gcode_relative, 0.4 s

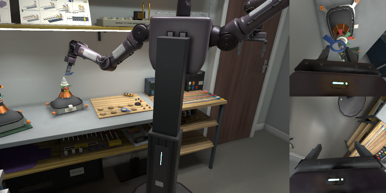R 286 -360 506, 0 0 -100, 19 98 0, 110. L 108 842 287, -24 24 -94, -71 -71 0, 52. Base. Camera -1006 -219 661, 87 34 -36, 38 -93 3

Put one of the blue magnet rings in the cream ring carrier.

T2 G91 G1 X-31.6 Y9.8 Z-6.9 A0.2 B0.0 C9.4 S42.5
